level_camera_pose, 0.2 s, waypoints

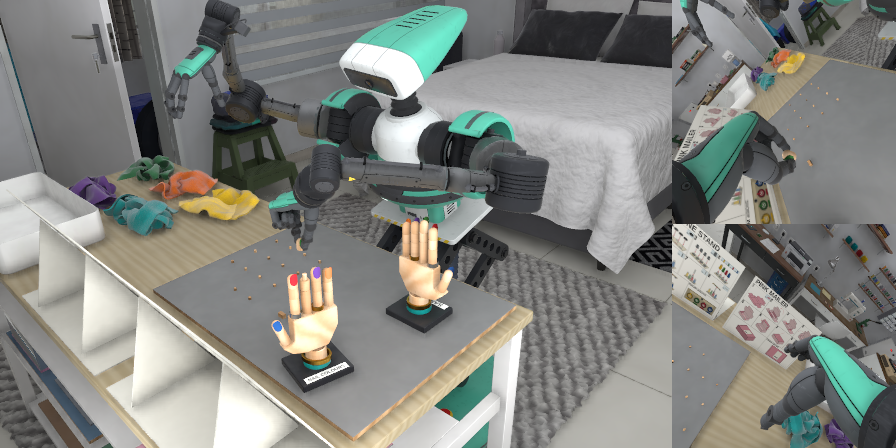R -334 318 1309, -1 100 0, -72 0 -69, 96, tips 15 -12 123, 21 106 124, 4 106 125, -13 107 122, -28 104 102. L -99 509 985, -9 99 7, 57 10 -82, 5, tips 15 -32 124, 16 -58 126, 6 -45 63, -10 -42 56, -22 -41 51. Base. Camera 1512, -3 44 90, 100 6 0
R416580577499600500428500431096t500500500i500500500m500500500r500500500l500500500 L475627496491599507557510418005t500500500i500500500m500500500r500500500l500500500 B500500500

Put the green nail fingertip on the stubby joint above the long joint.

L477621483492599507554510416000t502487496i502513496
